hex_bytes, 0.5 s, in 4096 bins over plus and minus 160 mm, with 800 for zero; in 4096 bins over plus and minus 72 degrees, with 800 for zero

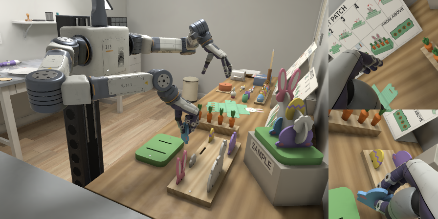R 87 380 800, 2 100 0, 96 -2 28, 1, tips 15 38 124, 24 54 126, 6 54 125, -10 42 56, -22 41 51. L 247 242 1130, 0 100 0, -88 0 47, 96, tips 15 12 123, 21 -106 124, 4 -106 125, -13 -107 122, -28 -104 102. Camera 471, 1 36 93, 100 -3 0

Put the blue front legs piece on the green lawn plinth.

A0A5AF7E07E781A3FDFFF800800800800800800800800800800800800800800800800800800800800800000800800800800800800800800800800800800800800800
